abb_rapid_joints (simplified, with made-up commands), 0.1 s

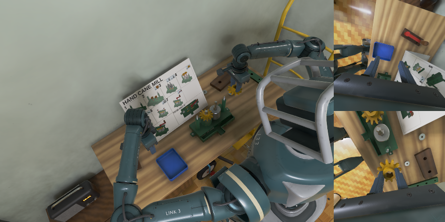R joints 91 45 -80 110 94 -100 -15, 422 -174 202, 0 -1 -100, 99 -17 0, 30. L joints 110 69 -93 111 -78 103 -46, 399 330 256, 0 0 -100, 100 3 0, 52. Torso joints 378. Base. Camera -23 404 1053, 53 -23 -82, -57 -81 -14
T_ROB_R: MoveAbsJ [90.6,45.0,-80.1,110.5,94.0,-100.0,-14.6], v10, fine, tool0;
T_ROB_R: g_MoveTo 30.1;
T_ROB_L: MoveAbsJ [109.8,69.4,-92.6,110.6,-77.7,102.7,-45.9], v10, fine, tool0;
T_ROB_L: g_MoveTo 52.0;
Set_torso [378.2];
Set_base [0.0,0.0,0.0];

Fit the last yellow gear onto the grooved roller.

T_ROB_R: MoveAbsJ [92.3,36.2,-81.9,106.3,94.5,-98.8,-7.4], v400, fine, tool0;
T_ROB_R: g_MoveTo 0.5;
T_ROB_L: MoveAbsJ [110.2,69.3,-92.4,110.5,-77.4,103.1,-45.9], v20, fine, tool0;
Set_torso [375.0];
